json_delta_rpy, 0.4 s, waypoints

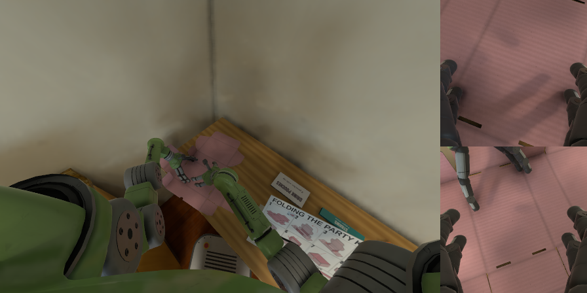R 435 144 126, 42 48 -77, 76 -65 2, 125, tips 18 -71 147, 18 71 147, -18 71 147, -18 -71 147. L 490 259 25, -3 -63 -77, -100 4 1, 126, tips 18 74 146, 18 -74 146, -18 -75 146, -18 75 146. Base. Camera 102 10 839, 59 10 -80, 16 -99 0

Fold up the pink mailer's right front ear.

{"right": {"position": {"x": -19.6, "y": -16.4, "z": -6.0}, "rotation": {"roll": -8.3, "pitch": -1.1, "yaw": 17.0}, "grip": 0.75, "thumb": {"thumb_x": 0.0, "thumb_y": 14.3, "thumb_z": 0.0}, "index": {"index_x": 0.0, "index_y": -19.5, "index_z": 0.0}, "middle": {"middle_x": 0.0, "middle_y": -17.9, "middle_z": -0.1}, "ring": {"ring_x": 0.0, "ring_y": 19.5, "ring_z": 0.0}}, "left": {"position": {"x": -4.6, "y": -2.2, "z": -10.0}, "rotation": {"roll": -0.5, "pitch": -0.6, "yaw": -0.5}, "thumb": {"thumb_x": 0.0, "thumb_y": -0.5, "thumb_z": 0.6}, "index": {"index_x": 0.0, "index_y": 0.3, "index_z": 0.5}, "middle": {"middle_x": 0.0, "middle_y": 2.0, "middle_z": 1.0}, "ring": {"ring_x": 0.0, "ring_y": -6.8, "ring_z": 2.7}}, "base": {"forward": 0.0, "left": 0.1, "turn_left": 0.0}}
